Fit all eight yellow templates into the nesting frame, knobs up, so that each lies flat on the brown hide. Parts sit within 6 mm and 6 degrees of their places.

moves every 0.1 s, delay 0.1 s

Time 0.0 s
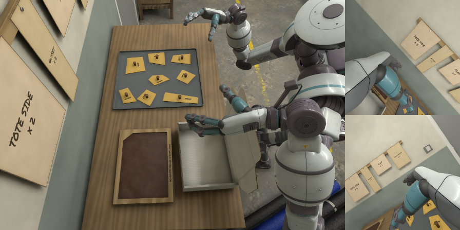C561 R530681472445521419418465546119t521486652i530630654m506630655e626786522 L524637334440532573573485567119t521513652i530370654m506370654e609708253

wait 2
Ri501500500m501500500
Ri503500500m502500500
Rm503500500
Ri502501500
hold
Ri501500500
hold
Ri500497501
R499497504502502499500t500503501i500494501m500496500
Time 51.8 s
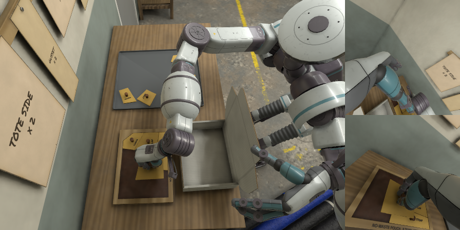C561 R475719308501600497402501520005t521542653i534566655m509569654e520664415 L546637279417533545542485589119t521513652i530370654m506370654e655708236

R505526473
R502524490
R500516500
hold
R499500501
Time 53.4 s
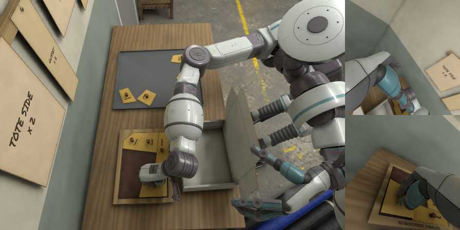C561 R477731298501600496402502520005t521542653i534566655m509569654e521673409 L546637280417533545542485589119t521513652i530370654m506370654e655708236

R501504499
R502503500
R504501500
R504501499
hold
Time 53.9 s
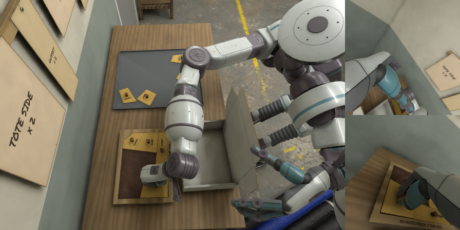C561 R478732298501600496402502520005t521542653i534566655m509569654e521674408 L546637279417533545542485589119t521513652i530370654m506370654e655708236

R501501499
hold
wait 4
Rt501502500i500499500m500499500
R500499500t501500500i500499500m500499500
Rt500499500i500501500m500501500
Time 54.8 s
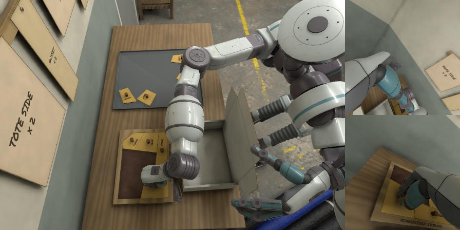C561 R478733297501600496402502520006t522541654i534567655m509569654e521674408 L546637279417533545542485589119t521513652i530370654m506370654e655708236

hold
R500499500t500499500i500502500m500502500
R500498500t500499500
Rt500495500i500506500m500506500
Rt500493500i499512500m500510500
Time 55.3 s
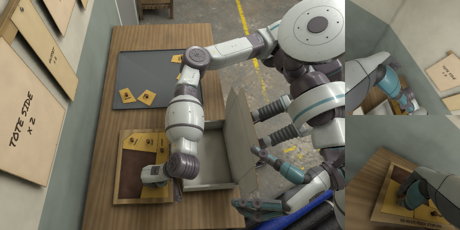C561 R478732297501600496402502520012t522539654i534570655m509573655e521674408 L546637279417533545542485589119t521513652i530370654m506370654e655708236

Rt500491499i500514500m500512499
Rt500492500i500512500m500510500
Rt500496499m500505500
Rt500499500
Rt500501500
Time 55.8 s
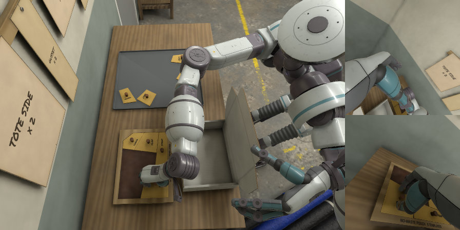C561 R478732297501600496402502520035t521530653i534585655m509585654e521674408 L546637279417533545542485589119t521513652i530370654m506370654e655708236

hold
R500498501
R500490501
R500480501499499501500e500488503
R499467506497499504500e498478511
R497459514495500509500
R493462526493500513500
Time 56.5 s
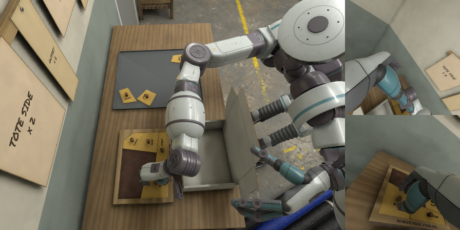C561 R478722299497600493402498520035t521530653i534586655m509585654e520666414 L546637279417532545542485589119t521513652i530370654m506370654e654709237

R490473536491500515500
R486480544490500517500e486486558
R484486550491501517500e488490562
R483491554492501515500e490496564
R481493555493500512500e493499562
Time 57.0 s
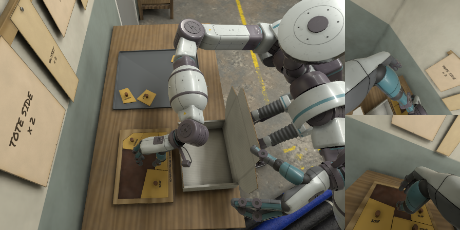C561 R471709319469592478406473522035t521530653i534586655m509585654e513661444 L546637279417532545543485589119t521513652i530370654m506370654e655709236

R480498556495500509500e496501560
R480501556497500506500e500502557
R479501555e502502554
R479501555501500501500e505502554
R478496554e508499553
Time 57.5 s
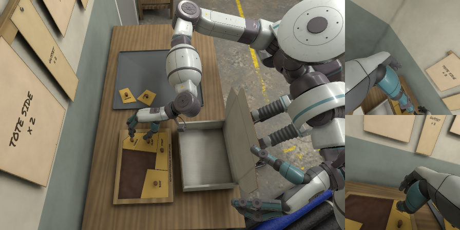C561 R460708348457586472410463524035t521530653i534586655m509585654e514661474 L546637279417532545542485589119t521513652i530370654m506370654e655708237

R480504556e509505550
R479499555501501499500e512501550
R479500555503500497500e513502545
R479500554504500494500e514501541
R478501553506500491500e515496537
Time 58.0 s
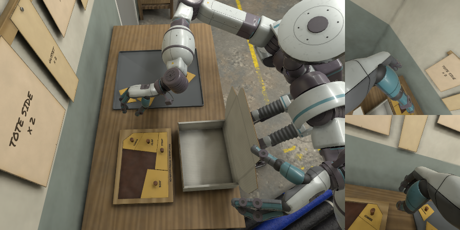C561 R449708377460588474409465523035t521530653i534586655m509585654e520662500 L546637279417532545542485589119t521514652i530370654m506370654e655709236

R478505552508500488500e513495528
R478507550509500485500e511495522
R479514546510500483500e507496513
R480517541511500484500e503496504
R484526534511500484500
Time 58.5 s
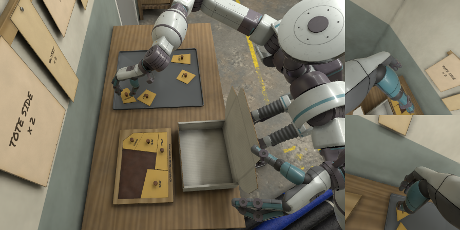C561 R439713404483598489403485519035t521530653i534586655m509585654e524660509 L546637280417532545542485589119t521514652i530370654m506370654e655709237

R487532526509500486500
R492533516506500491500
R496529507503500496500e496509496
R499517502
R500505500
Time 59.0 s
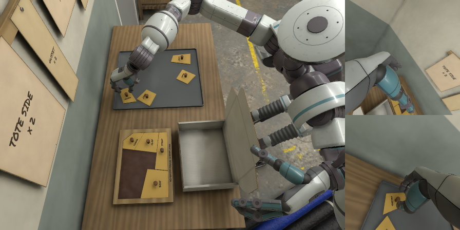C561 R435728415501600500402501518035t521530653i534586655m509585654e522665507 L546637280417533545542485589119t521514652i530370654m506370654e655708236

hold
hold
hold
R500507499t500502500i500496499m500499500
R501513499t500505500i500493499m500496500
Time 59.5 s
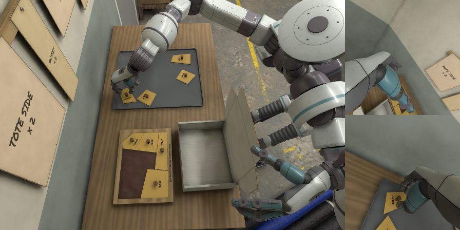C561 R435729415500600500402500518035t521530653i534585655m509585654e522665507 L546637279417533545542485589119t521514652i530370654m506370654e655708236

R501515499t500505500
R500513500t500505500i500496500m500496500
R500509500t500504500i500496500m500496500
R500506500t500504500i500496500m500496500
R500503500t500504500i500496500m500495500
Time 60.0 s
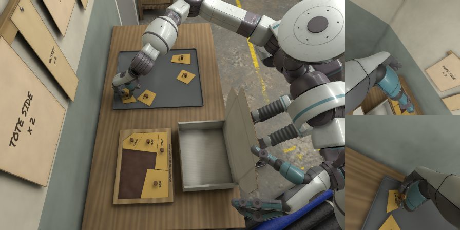C561 R435735414500600500402500518020t522537653i534577654m509579654e522668507 L546637279417533545542485589119t521514652i530370654m506370654e655708236

Rt500504500i500496500m500495500
R500501500t500504500i500496500m500495500
Rt499505500i500496500m500495500
Rt499505500i500496500m500495500
Rt500505500i500495500m500498500
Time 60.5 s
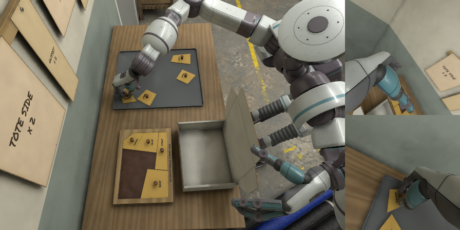C561 R435736414500600500402500518008t522543654i534571655m509572655e522668507 L546637279417532545542485589119t521514652i530370654m506370654e655708236

Rt500502500i499500500
R500500500t500504498i499499499m499498499
R500495500
R500488500t500506499i500497500m500496499e502491500
R500477500t500505499i500497500
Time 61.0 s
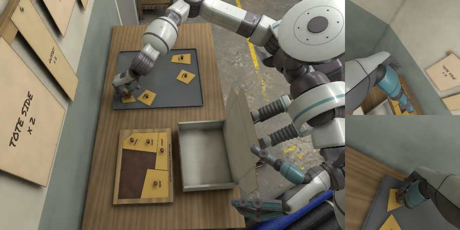C561 R435734414500600500402500518006t521545653i534570655m509571655e522667507 L546637279417533545542485589119t521514652i530370654m506370654e655708236

R500469500
R500471500
R500477500
R499487500
Re501494499
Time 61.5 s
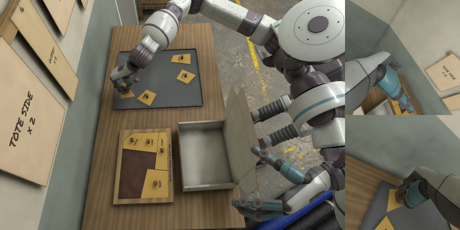C561 R435721414500600500402500518005t521545654i534569655m509571655e523662507 L546637279417532545542485589119t521514652i530370654m506370654e655708237

hold
hold
hold
R503499487500498500500
R505499472500495500500
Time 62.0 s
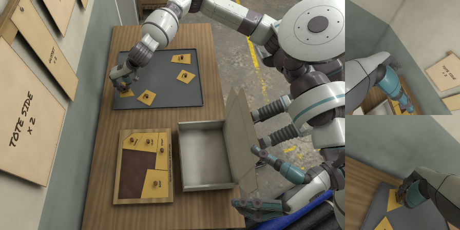C561 R435721414500600500402500518005t521545654i534569655m509571655e523661506 L546637279417533545542485589119t521513652i530370654m506370654e655709237

R507499457500490500500e491498477
R507500449500485500500e490499474
R508499445500483500500e490500472
R508499445499483500500e490503472
R509499445499483500500e491502471
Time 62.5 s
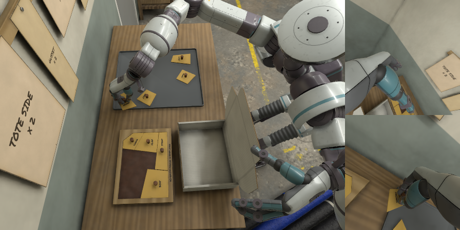C561 R439721387500600500400501492005t521545654i534569655m509571655e517661492 L546637279417533545542485589119t521514652i530370654m506370654e655708236

R508498444499483501500e491502468
R509499444499483501500e491505467
R508499444499482500500e492505466
R508499445499482500500e493504464
R508499445499483500500e494506462
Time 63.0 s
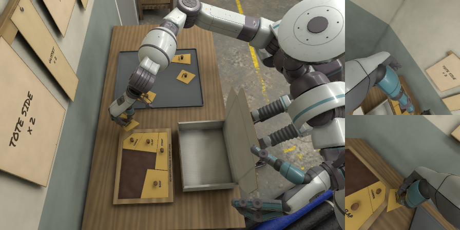C561 R443720358500600500408500461005t521545654i534569655m509571655e513663474 L546637279417533545542485589119t521514652i530370654m506370654e655708236

R509499444499483500500e495507461
R509499444499483500500e496507458
R509499445499483501500
R508498445499483501500
R508499445499483500500e501513454
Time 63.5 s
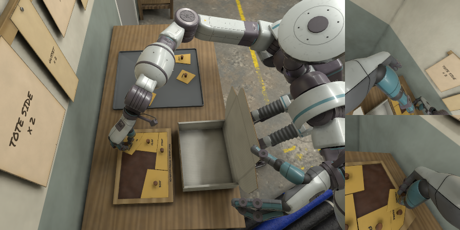C561 R447719331500600501422500437005t521545654i534569655m509571655e511667451 L546637279417533545542485589119t521514652i530370654m506370654e655708236

R508500444499483500500e504511451
R509501444499483501500e506512448
R509503445499484501500e509514446
R508512449499486500500e512516448
R507519456499490500500
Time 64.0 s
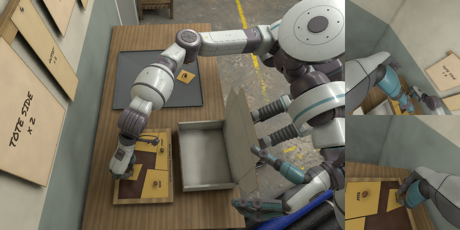C561 R452720302500600501445501417005t521545654i534569655m509571655e516674423 L546637279417533545542485589119t521514652i530370654m506370654e655708236

R504525473
R501524490
R499516501500500501500
hold
hold
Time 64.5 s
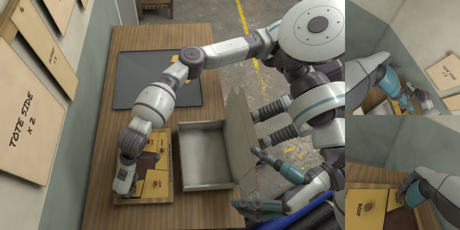C561 R453730293500600501450501413005t521545654i534569655m509571655e518680416 L546637280417533545542485589119t521514652i530370654m506370654e655708237

hold
hold
hold
hold
R500501500499500500500
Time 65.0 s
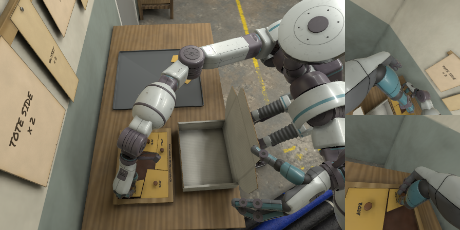C561 R453730293500600500450500413005t521545654i534569655m509571655e517680416 L546637279417533545542485589119t521514652i530370654m506370654e655709237

R500502500
R499504501
R499505501
R500505500
R500503498
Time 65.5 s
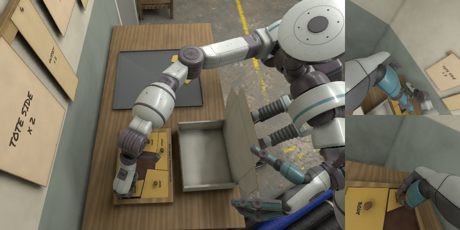C561 R453732293500600500450500413005t521545654i534569655m509571655e517682417 L546637279417533545542485589119t521514652i530370654m506370654e655708237

R500501497
R500501496
hold
hold
R500500500
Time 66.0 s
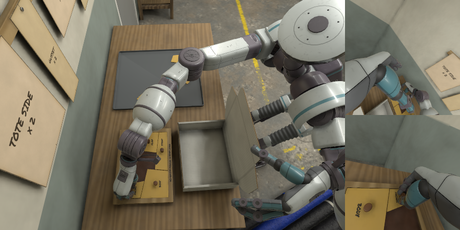C561 R453733291500600500450500413005t521545654i534569655m509571655e518682415 L546637279417533545542485589119t521514652i530370654m506370654e655708237

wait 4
Rt500502499i499499499m500498499
Rt501500500i500499500m500499500
Rt500499500i500501500m500501500
R500499500i500501500
Rt500499500i500502500m500502500
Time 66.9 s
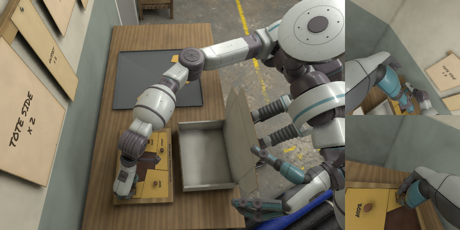C561 R453733291500600500450500413008t522543654i534570655m509572655e518682415 L546637279417533545542485589119t521514652i530370654m506370654e655708237

R500498500t500499500i500502500m500502500
Rt500495500i500506500m500506500
R500498500t500493500i500509500m500508500
Rt500491500i500510500m500509500
Rt500491500i500510500m500508500
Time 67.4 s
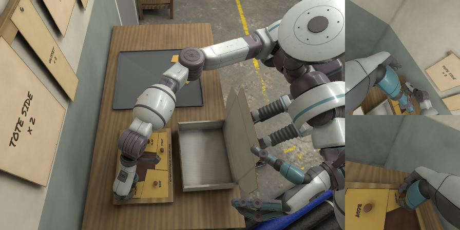C561 R453732291500600500450500413021t521537654i534578655m509579655e518682415 L546637279417533545542485589119t521514652i530370654m506370654e655708237

hold
hold
hold
hold
R500492500
R500482501500500501500
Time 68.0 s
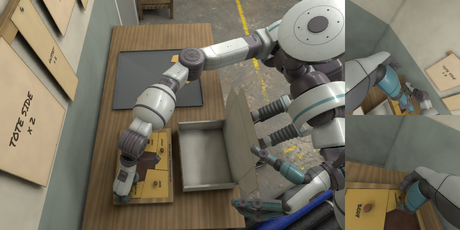C561 R453732291500600500450500413035t521530654i534586655m509585655e518682415 L546637279417533545542485589119t521514652i530370654m506370654e655709237

R501468505498499504500e496480513
R502462511496497507500
R502463521494495511500
R503471530492494513500
R504479538492494515500e487491568
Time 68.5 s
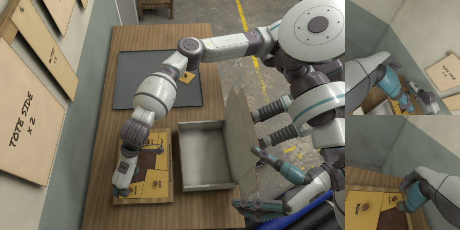C561 R454714299485598491457486411035t521530654i534586655m509586655e513673433 L546637279417532545542485589119t521514652i530370654m506370654e655709237

R505485542492493515500e491494571
R507489547493492515500e495498573
R506493552494491514500e498505571
R506495555496491513500e502506568
R505498557498491510500e506506565
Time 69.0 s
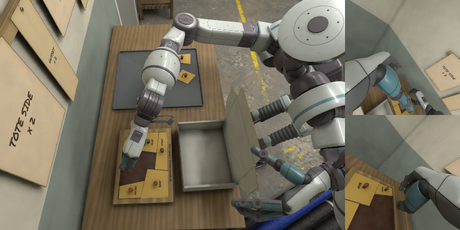C561 R456708320463590477475467409035t521530654i534586655m509586655e511672470 L546637279417532545543485589119t521514652i530370654m506370654e654709237

R504500556501491507500e510502561
R503500556503491504500e512498554
R504500555504491503500e514498551
R504501556504492502500e515502548
R503501556505492501500e516504545
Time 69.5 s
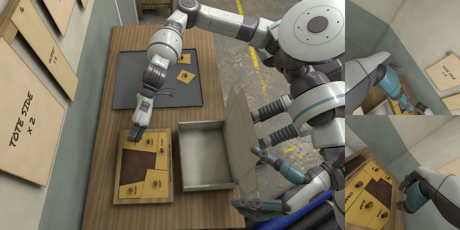C561 R458708349456586473493467406036t521530654i534586655m509586655e517673499 L546637279417532545542485589119t521514652i530370654m506370654e655709237

R503501556505491501500e517508543
R503501556506491499500e517509539
R502501556507491497500e516507533
R502503554509491493500e513507525
R501505553511491490500e510505518
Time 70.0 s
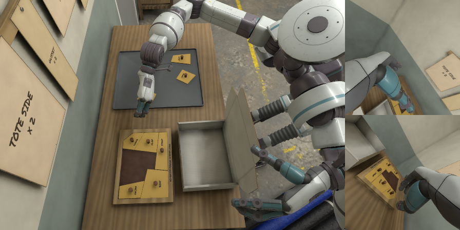C561 R461708378460588475508476403036t521530654i534586655m509586655e526676519 L546637280417532545542485589119t521514652i530370654m506370654e655709237

R501508549512491487500e506501510
R500510545512491486500e501500502
R500513539512492485500e499500498
R499518535511493485500e496503494
R499525529511493485500e493504489
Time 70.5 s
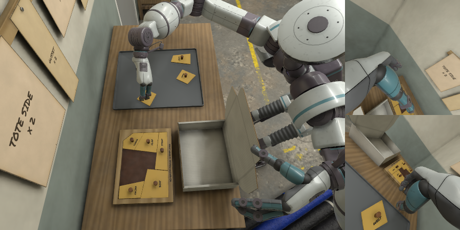C561 R462714403484598490519493402036t521530654i534586655m509586655e528678521 L546637279417532545542485589119t521514652i530370654m506370654e655708237

R499533523510494486500e493508489
R499533513506496491500e494509491
R499529506
R499515502
R500506501
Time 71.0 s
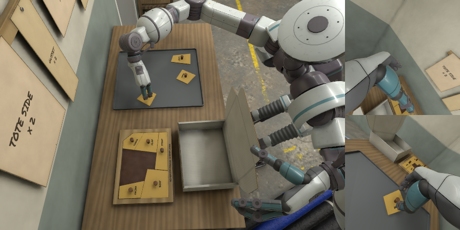C561 R463728412500600499525499403036t521530654i534586655m509586655e526682519 L546637279417533545542485589119t521514652i530370654m506370654e655709237

R500500500501500500500
hold
hold
R500507500t500507500i499495500m500495500
R500513500t500508500i499494500m500493500
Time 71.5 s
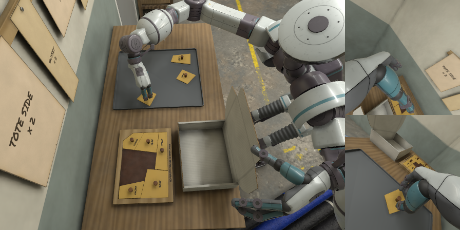C561 R463729412500600500525500403035t521530654i534586655m509585655e526683518 L546637279417533545542485589119t521514652i530370654m506370654e655709237

R500516501t500508499i500494499m500493499
R499513501t500506499i500494499m500493499
R500510500t500505500i500495500m500494500
R500506500t500503500m500495500
R500503500t500503500i500496500m500495500
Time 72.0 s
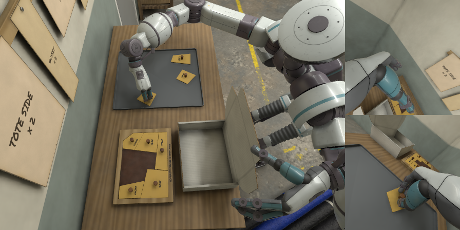C561 R463736412500600500525500403013t522541653i534576655m509574655e526686519 L546637279417533545542485589119t521514652i530370654m506370654e655709237

Rt500504500i500495500m500494500
Rt500504500i500495500m500495500
Rt500505500i500495500m500500499
Rt500502500i500499500m499498499
Rt500504498i500499499m499496498
